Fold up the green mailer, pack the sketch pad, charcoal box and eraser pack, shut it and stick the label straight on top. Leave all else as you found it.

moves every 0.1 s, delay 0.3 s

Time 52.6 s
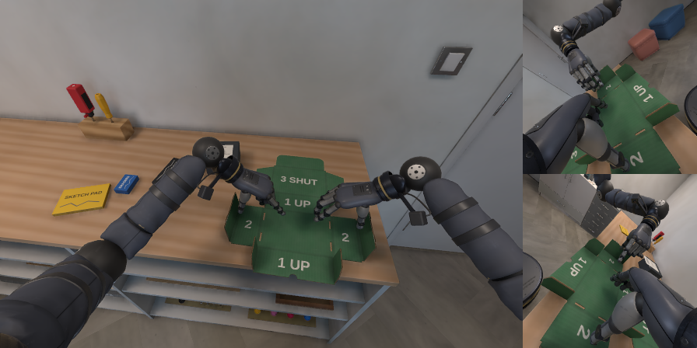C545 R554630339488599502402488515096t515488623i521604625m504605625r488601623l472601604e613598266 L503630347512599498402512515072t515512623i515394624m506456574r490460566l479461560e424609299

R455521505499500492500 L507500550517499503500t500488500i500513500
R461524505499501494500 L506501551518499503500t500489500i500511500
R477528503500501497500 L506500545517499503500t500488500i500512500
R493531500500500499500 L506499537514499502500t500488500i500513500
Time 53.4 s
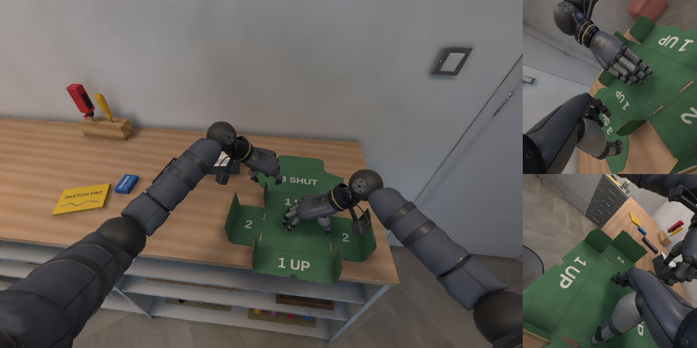C545 R535648341499600500401499516096t515488623i521604625m504606625r487607621l472604602e600604273 L507630378506594533401500516026t515481625i515424625m506456574r490460566l479461560e434602309

R500512499 Lt500498500i500503500m500500501r499500500l501500500
Lt501484496i502515496m500500499r500500499l501500499
Rm499503501 Lt500507502i499492502m500500501r500500501l500500501
Rt501502501 Lr500500501
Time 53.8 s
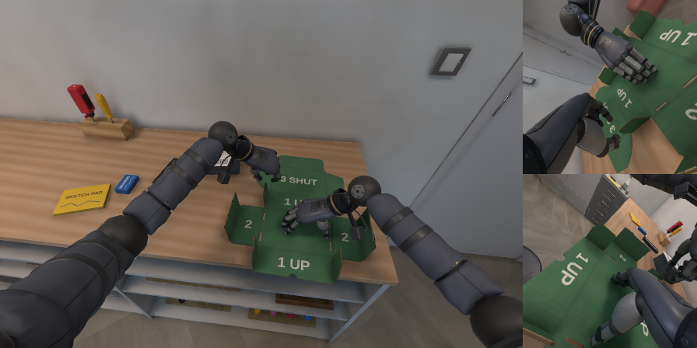C545 R535650342497600502401497516096t514487622i521604625m504605624r487607621l472604602e599605273 L507630378505594534401500516006t516469622i516439623m506457573r490460565l479461559e434602310

Lt499510502l500500501
Rm499504502
hold
Rt501502501m498505502
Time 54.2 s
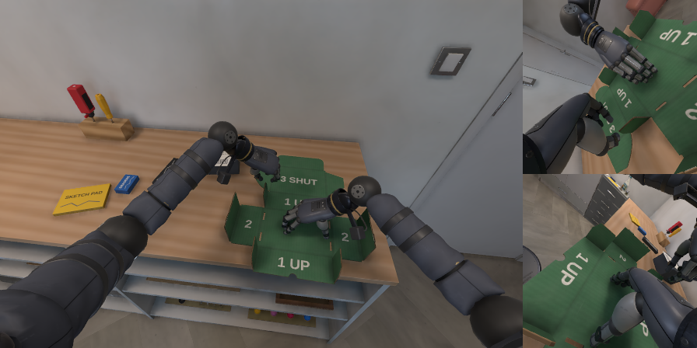C545 R535650342497600502401497516096t515487623i521604625m505604624r487607621l472604602e599605273 L507630378505594534401500516015t515474624i515432625m506457574r490460566l478461560e434602309

hold
Rt501502501m498506501
Rm498506500
hold
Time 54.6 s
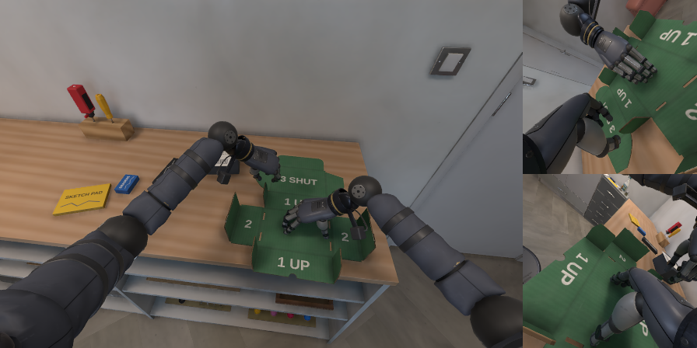C545 R535649342496600502401496516096t515488623i521604625m505604626r487607621l472604602e599605273 L507630378505594534401500516017t515476624i515431625m506457574r490460566l479461560e434602309

Rm498507499
hold
Rm497507499 L499502503
R500512499 L499502504
hold
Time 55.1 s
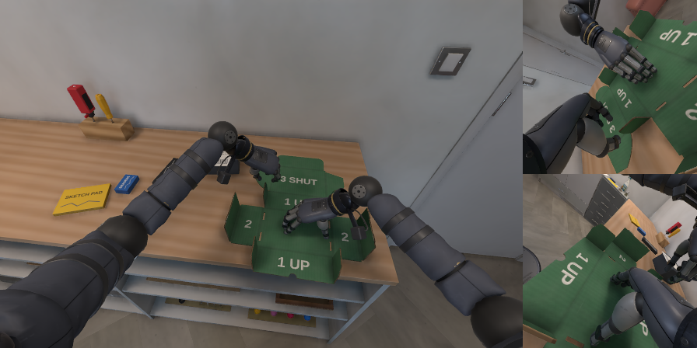C545 R535650342497600502401496516096t515488623i521604625m504607625r487607621l472604602e599605273 L507630378505594534401500516017t515476624i515431625m506457574r490460566l479461560e434602309

Rm499502501
Rt501503501m499501501
Rm499500501
L500504502t500496500i500503500
Rm500499502 L500511502
